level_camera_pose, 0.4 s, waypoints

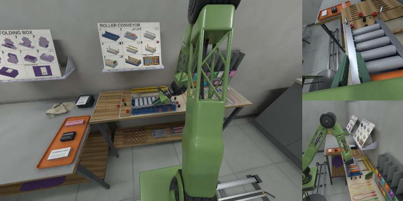R 9 555 578, -78 62 -11, -14 1 99, 21. Base. Camera 627, 0 66 75, 100 0 0
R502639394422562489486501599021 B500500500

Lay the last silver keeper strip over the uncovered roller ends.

R502640394422562488485500599012
